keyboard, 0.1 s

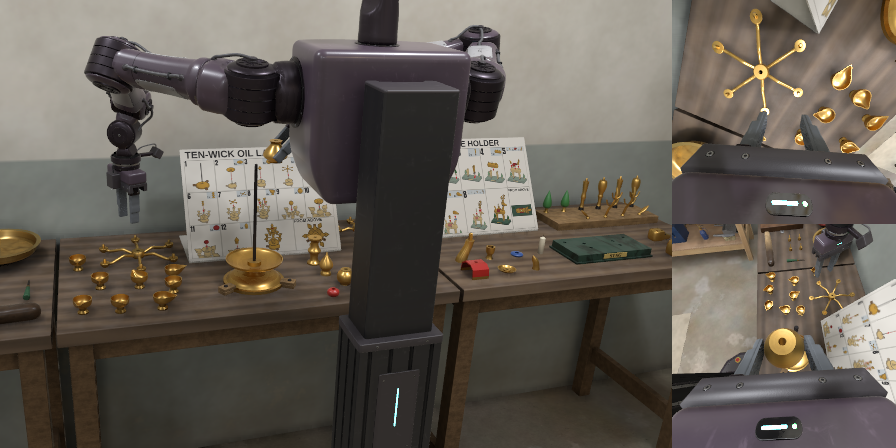R -115 422 1571, -63 74 -22, -33 0 94, 56. L -474 611 1616, 0 100 0, 69 0 -73, 48. Base. Camera 1536, 2 35 94, 100 -6 0

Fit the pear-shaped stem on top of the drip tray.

R> a12 f1 w2 x12
